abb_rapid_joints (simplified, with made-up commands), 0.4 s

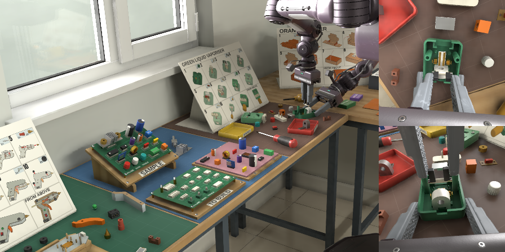R joints 61 48 -121 85 13 27 -125, 451 -84 758, 21 87 -45, 97 -23 -1, 65. L joints 86 -3 -113 73 -66 3 64, 457 -61 817, 0 -1 -100, 97 -24 0, 25. Torso joints 742. Base. Camera -827 1508 1478, 75 -56 -36, -62 -78 -6
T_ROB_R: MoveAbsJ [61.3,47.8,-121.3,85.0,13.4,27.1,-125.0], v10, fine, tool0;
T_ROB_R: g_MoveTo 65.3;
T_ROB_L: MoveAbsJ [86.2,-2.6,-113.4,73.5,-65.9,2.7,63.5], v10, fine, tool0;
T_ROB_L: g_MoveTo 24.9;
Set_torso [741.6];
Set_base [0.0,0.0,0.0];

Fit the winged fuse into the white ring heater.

T_ROB_R: MoveAbsJ [61.2,47.8,-121.3,84.9,13.4,27.1,-125.0], v10, fine, tool0;
T_ROB_R: g_MoveTo 55.6;
T_ROB_L: MoveAbsJ [83.0,-1.4,-114.9,71.7,-62.4,1.7,60.9], v80, fine, tool0;
T_ROB_L: g_MoveTo 0.1;
Set_base [-0.1,0.1,0.0];
